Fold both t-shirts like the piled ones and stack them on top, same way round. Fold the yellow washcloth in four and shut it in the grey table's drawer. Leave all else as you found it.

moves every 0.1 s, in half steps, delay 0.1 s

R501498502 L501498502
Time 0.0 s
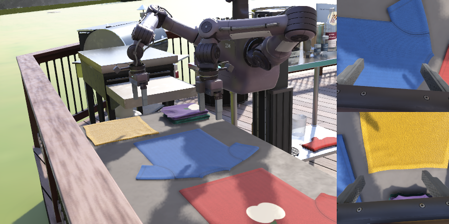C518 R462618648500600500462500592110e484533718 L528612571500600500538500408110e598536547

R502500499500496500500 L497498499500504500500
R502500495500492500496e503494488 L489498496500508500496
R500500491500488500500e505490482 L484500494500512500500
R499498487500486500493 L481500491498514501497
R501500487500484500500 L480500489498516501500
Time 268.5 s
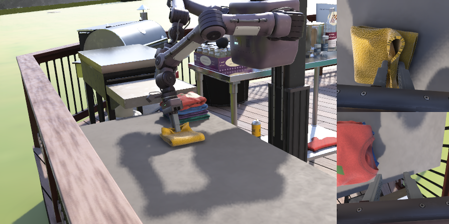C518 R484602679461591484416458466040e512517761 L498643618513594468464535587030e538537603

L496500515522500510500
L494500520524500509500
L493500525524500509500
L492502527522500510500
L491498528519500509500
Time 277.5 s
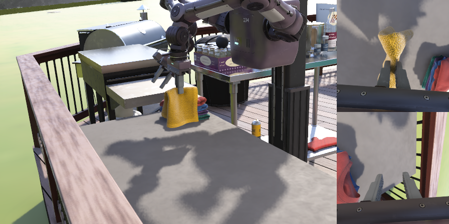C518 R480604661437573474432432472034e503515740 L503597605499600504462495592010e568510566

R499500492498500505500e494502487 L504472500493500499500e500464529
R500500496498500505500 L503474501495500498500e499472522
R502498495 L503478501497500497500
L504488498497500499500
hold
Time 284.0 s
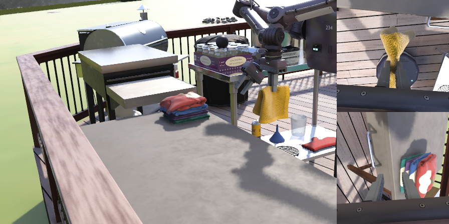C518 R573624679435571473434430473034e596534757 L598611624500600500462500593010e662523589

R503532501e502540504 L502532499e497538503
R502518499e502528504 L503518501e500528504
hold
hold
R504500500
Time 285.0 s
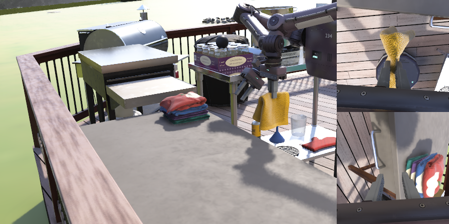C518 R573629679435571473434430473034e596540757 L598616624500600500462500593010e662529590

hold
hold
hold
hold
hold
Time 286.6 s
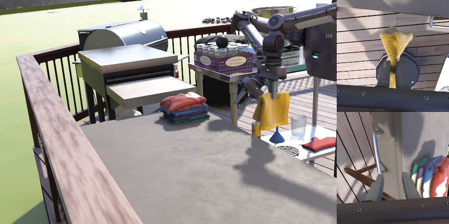C518 R570642676431567472438425475034e591550752 L598616624500600500462500593010e662529590

R493544490496500506500e489544494
R493544488497500508500e491542491
R493544488499498507500e493534488
R493544490498498505500e493528488
R493540490496500506500
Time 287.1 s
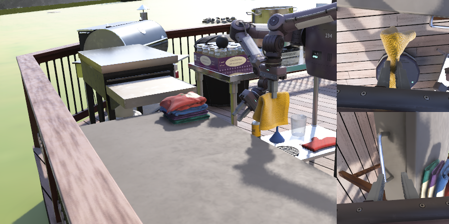C518 R568655673427562470443421476031e589561749 L598616624500600500462500593010e662529590

R495538489
R495536489497500503500
R496530491498500505500
R497526493498500505500
R498522495
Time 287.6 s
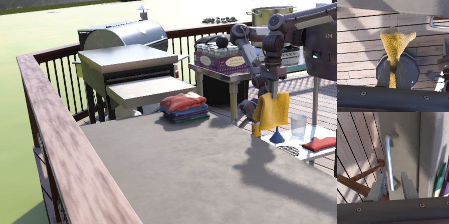C518 R566665670424558469447418478031e588565741 L598616624500600500462500593010e662529590

R499510498
hold
hold
hold
hold
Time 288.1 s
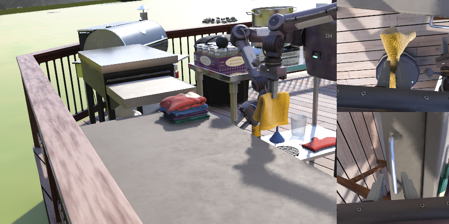C518 R565666670424557469447418478031e588566740 L598616624500600500462500593010e662529590

hold
R494504496
R489510494e500506491
R483514492e500512496
R481514491e499518503
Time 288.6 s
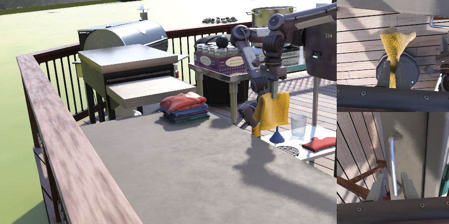C518 R563668669424557469447418478031e588567739 L598616624500600500462500593010e662529590

R478516490e499524507
R477516488e498526505
R478516490e501526506
R478514490e502526505
R482512493e500520504
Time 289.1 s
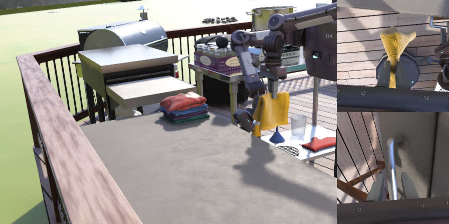C518 R556673666424557469447418478031e588574741 L598616624500600500462500593010e662529590

R489510494e499514503
R494504496e500510500
hold
hold
R501496502500500500469
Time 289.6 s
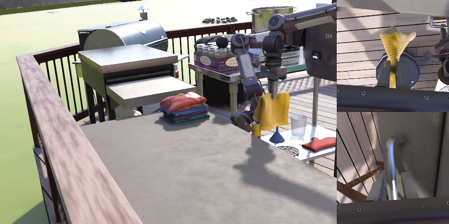C518 R554675665424558469447418478031e588576741 L598616624500600500462500593010e662529590

hold
hold
hold
R502498499
hold
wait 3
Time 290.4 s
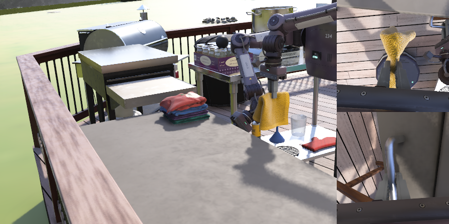C518 R554675665424558469447418478012e588576742 L598616625500600500462500593010e662529590

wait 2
R508498503
R515500504e501510508
R523500507e502514514
R531500510e501512517
R537500514
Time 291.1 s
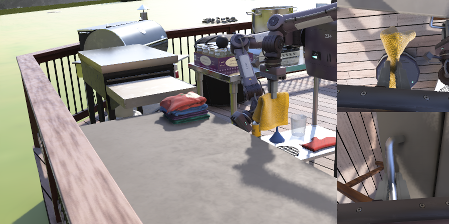C518 R555674665424557469447418478012e588577744 L597616624500600500462500592010e662529589

R539500513
R540500515
R541500514
R542500516
R544500516
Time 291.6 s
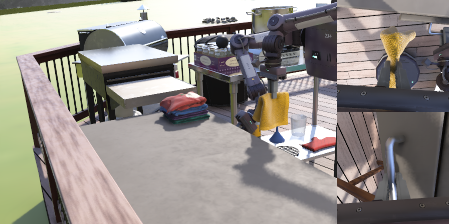C518 R562674668424557469447418478012e588577745 L597616624500600500462500592010e662529589

R545500517
R545500517
R547500517
R547500518
R547500518
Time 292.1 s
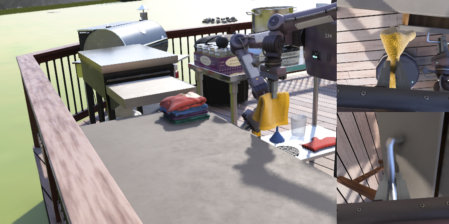C518 R570674671424557469447418478012e588576745 L597616624500600500462500593010e662529589

R547500518
R547500518
R549500518
R547500518
R547500518
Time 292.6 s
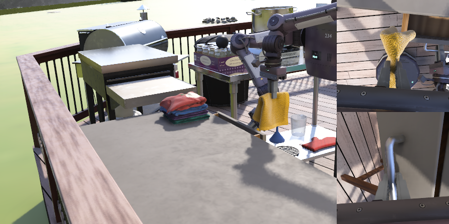C518 R579674675424557469448418478012e588576742 L597616624500600500462500593010e662529589

R547500518
R547500517
R545500517499500498500
R545500517
R544500516
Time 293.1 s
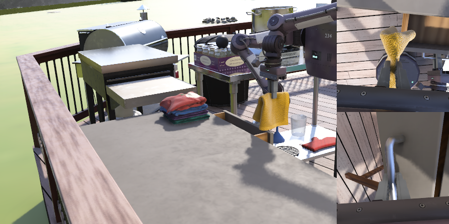C518 R588674679424557469448418478012e588576738 L597616624500600500462500593010e662529589

R542500516
R541500514 L503498501
R539500513
R537500514
R536500512
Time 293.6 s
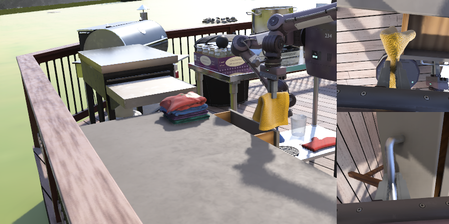C518 R595674682424557469448418478012e588578736 L597616624500600500462500593010e662529590

R533500511
R529500511
R523500507
R518500505
hold
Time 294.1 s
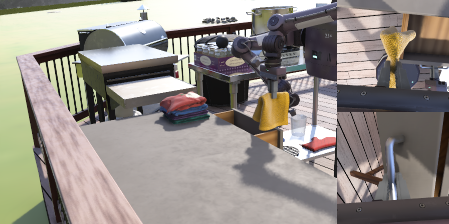C518 R598674683424557469448418478012e589579735 L597616624500600500462500593010e662529590

hold
R518500505e501508508 L499498513501500502500
R518500507e500512509 L496498526503500501500
R520500506e501512506 L491498535503500501500
R520500506e499510503 L489498540505500502500
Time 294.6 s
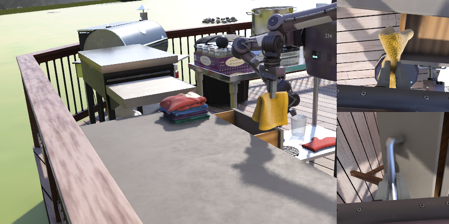C518 R599674683424557469448418478012e589581736 L596616628500600502462498592010e660529591

R520500506e500510504 L489500544506500504500
R523500507e500512504 L488500547506500504500
R523500507e502510505 L485500550506500504500
R523500507e502512505 L484500553508500503500
R523500507e502510505 L483500556508500503500
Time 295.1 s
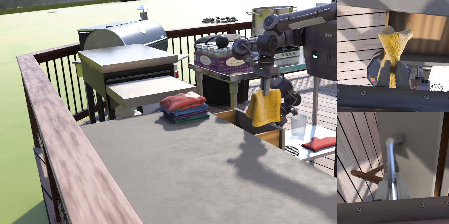C518 R601674684424557469448418478012e589583737 L591617641497600507462492592010e655531595

R523500507e501514506 L484502557508500503500
R523500507e501516508 L483502560509500505500
R524500509e503512507 L482502558509500505500
R526500508e502512504 L482502558509500505500
R524500509e502512505 L482504558509500505500
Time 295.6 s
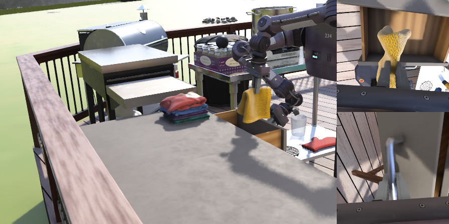C518 R603674685424557469448418478012e590586738 L586618657494599515463484591010e648534602

R523500507e502514505 L480508559511500504500
R523500507e502512505 L481510556511500504500
R523500507e504512509 L482512554509500505500
R523500507e503514507 L485512550509500505500
R523500507e503514507 L486514548509500505500
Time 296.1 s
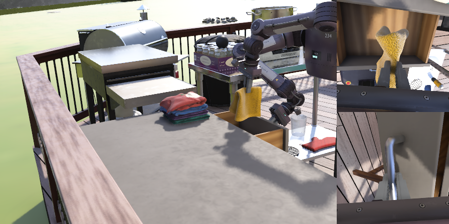C518 R605674686424557469448418478012e590589740 L580621673491597523463475590010e642539609

R523500507e502512505 L486514543509500505500
R523500507e502510504 L487514541509500505500
R520500506e501508502 L490512537508500503500
R520500506 L492510532505500502500
L493510525505500502500
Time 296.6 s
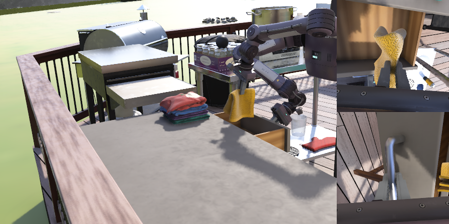C518 R607674687424557469448418478012e591591741 L575626684488595530464468588010e638544614

R518500505 L497504512
hold
hold
L504498500
hold
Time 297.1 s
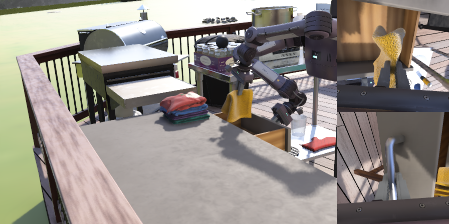C518 R608674687424557469448418478012e591591741 L574627687487594531464466587010e638545615

hold
hold
hold
hold
hold
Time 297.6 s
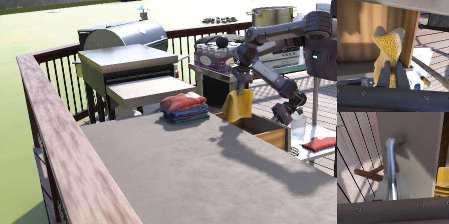C518 R608674687424557469448418478012e591591741 L574627687487594531464466587010e638545615

hold
hold
hold
hold
hold
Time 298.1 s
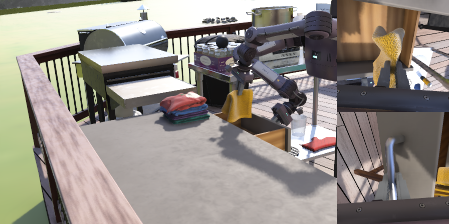C518 R608674687424557469448418478012e591591741 L574627687487594531464466587010e638545615

hold
hold
hold
hold
hold
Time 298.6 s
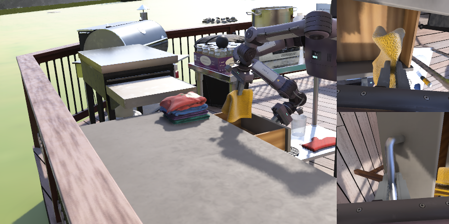C518 R608674687424557469448418478012e591591741 L574627687487594531464466587010e638545615

hold
hold
hold
hold
hold
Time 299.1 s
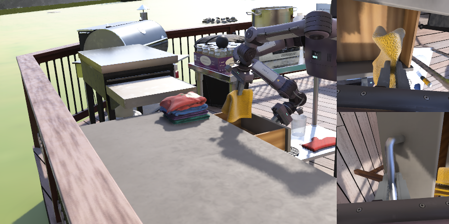C518 R608674687424557469448418478012e591591741 L574627687487594531464466587010e638545615

hold
hold
L502502504
L501506506
L500510509
L498510510
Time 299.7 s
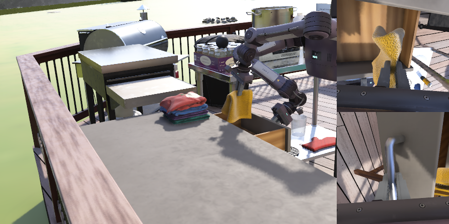C518 R608674687424557469448418478012e591591741 L574628688488594531464466587010e637546616

L498512510
L498514510
L499516512
L499516512
L497516512
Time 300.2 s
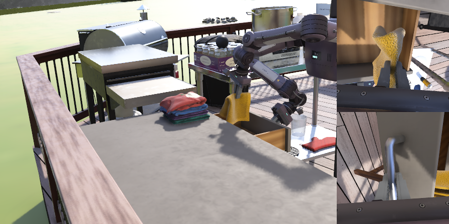C518 R608674687424557469448418478012e591591741 L572633691488594531464466587010e635549620

L498518510
L500522509
L498522510
L498522510
L500524509501498502500
